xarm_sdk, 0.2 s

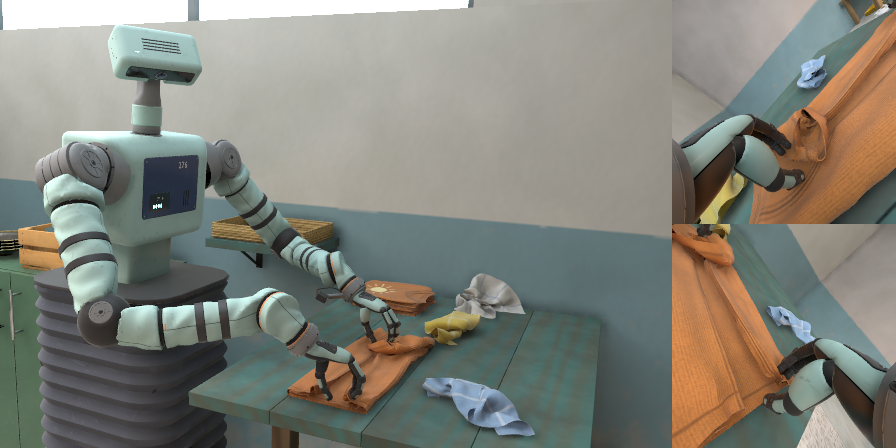R 561 -112 826, 15 7 -99, 89 43 16, 31, tips 13 17 104, 18 61 105, 3 61 105. L 530 195 831, 28 -4 -96, -95 10 -29, 31, tips 13 -18 104, 17 -61 105, 4 -61 105. Base. Camera 985 -1119 1324, -40 90 -16, 91 41 3
right.set_servo_cartesian([560.6, -111.6, 826.4, 170.6, 0.0, 115.9])
right.set_gripper_position(331)
right.move_thumb(12.9, 17.3, 104.3)
right.move_index(18.0, 61.2, 105.3)
right.move_middle(3.1, 61.5, 105.0)
left.set_servo_cartesian([530.2, 194.7, 830.6, -163.4, -0.4, -96.0])
left.set_gripper_position(326)
left.move_thumb(12.8, -17.6, 104.3)
left.move_index(17.5, -61.2, 105.3)
left.move_middle(3.6, -61.1, 105.5)
base.move(0.0, 0.0, 0.0)

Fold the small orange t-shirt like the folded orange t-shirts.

right.set_servo_cartesian([547.2, -117.2, 832.3, 174.9, 0.0, 112.4])
right.set_gripper_position(329)
right.move_thumb(12.8, 17.4, 104.3)
right.move_index(18.1, 61.4, 105.4)
right.move_middle(3.9, 62.1, 104.9)
left.set_servo_cartesian([509.1, 194.3, 832.2, -170.3, -0.4, -94.4])
left.move_thumb(12.7, -17.7, 104.3)
left.move_index(17.5, -61.9, 104.8)
left.move_middle(3.9, -61.7, 105.4)
base.move(0.0, 0.2, 0.0)
